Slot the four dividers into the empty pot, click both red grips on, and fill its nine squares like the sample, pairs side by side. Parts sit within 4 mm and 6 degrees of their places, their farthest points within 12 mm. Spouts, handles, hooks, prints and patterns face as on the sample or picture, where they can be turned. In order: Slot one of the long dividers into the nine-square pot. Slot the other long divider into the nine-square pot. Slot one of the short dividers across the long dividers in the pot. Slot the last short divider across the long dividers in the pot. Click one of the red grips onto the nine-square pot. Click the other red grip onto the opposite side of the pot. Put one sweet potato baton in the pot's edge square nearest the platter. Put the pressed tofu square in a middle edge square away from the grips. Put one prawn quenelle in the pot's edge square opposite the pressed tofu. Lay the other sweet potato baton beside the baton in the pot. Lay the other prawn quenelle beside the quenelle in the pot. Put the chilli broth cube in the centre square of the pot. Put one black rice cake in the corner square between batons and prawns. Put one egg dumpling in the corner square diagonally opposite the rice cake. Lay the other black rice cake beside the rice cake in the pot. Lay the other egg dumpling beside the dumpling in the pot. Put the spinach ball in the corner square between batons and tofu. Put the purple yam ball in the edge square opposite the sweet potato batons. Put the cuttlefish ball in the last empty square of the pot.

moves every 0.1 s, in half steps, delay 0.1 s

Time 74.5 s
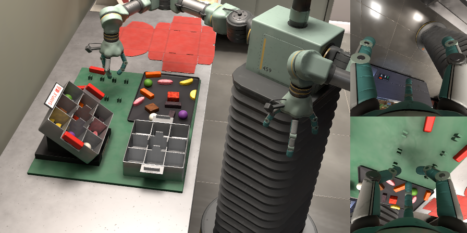C536 R447785715499600500526500597037t500473646i523513646m477513646e503722759 L595737555500600500425500566142t500582647i571459647m429459647e662695542

R433508656500506500500
R433512656500506500500
R438524649502506500500
R446536634
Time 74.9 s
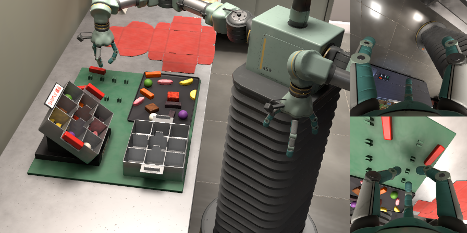C536 R436787739500600499529501596037t500473646i523513646m477513646e503721760 L595737555500600500425500566142t500582647i571459647m429459647e662695542

R458544604502504500500
R473542570
R486532538
R496520518
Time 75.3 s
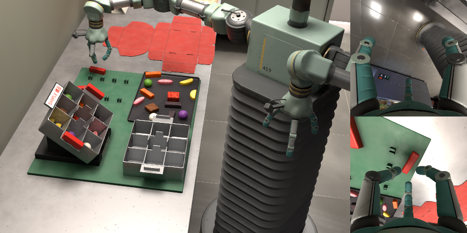C536 R430794753501600500530500595037t500473646i523513646m477513646e500724756 L594737555500600500425500566142t500582647i571459647m429459647e662695542

hold
hold
hold
hold
hold
